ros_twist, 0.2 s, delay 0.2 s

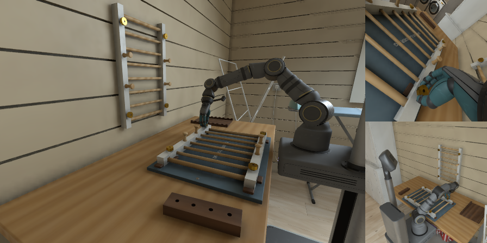R 538 55 61, -1 -13 -99, 10 99 -14, 19, tips 11 23 104, 21 54 105, 5 55 105. Base. Camera 207 930 309, 46 -85 -24, -88 -47 0

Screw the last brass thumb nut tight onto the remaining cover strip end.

twist: {linear: {x: 0.008, y: 0.009, z: 0.006}, angular: {x: 0.01, y: 0.00, z: -1.93}}
gripper: {position: 0.004}
thumb: {thumb_x: 0.000, thumb_y: 0.000, thumb_z: 0.000}
index: {index_x: 0.000, index_y: 0.000, index_z: 0.000}
middle: {middle_x: 0.000, middle_y: 0.000, middle_z: 0.000}
cmd_vel: {linear: {x: 0.000, y: 0.000}, angular: {z: 0.00}}
